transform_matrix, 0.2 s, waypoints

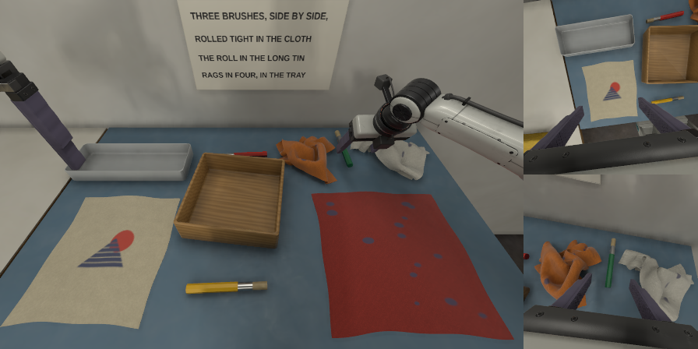R 654 -273 75, 50 0 -87, 2 -100 1, 88. L 406 356 271, 0 0 -100, 0 -100 0, 128. Base. Head 0 48. Camera 149 0 522, 67 0 -74, 0 -100 0
right matrix: 0.867 0.021 0.497 0.654 0.025 -1.000 -0.001 -0.273 0.497 0.013 -0.868 0.075; gripper: 0.088
left matrix: 1.000 0.001 0.001 0.406 0.001 -1.000 0.000 0.356 0.001 0.000 -1.000 0.271; gripper: 0.128
base: 0.000 0.000 0.000
head: 0.000 0.837

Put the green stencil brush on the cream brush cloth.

right matrix: 0.862 0.039 0.505 0.671 0.044 -0.999 0.002 -0.273 0.504 0.021 -0.863 0.048; gripper: 0.038
left matrix: 1.000 0.001 0.001 0.406 0.001 -1.000 0.000 0.357 0.001 0.000 -1.000 0.272
head: 0.005 0.825
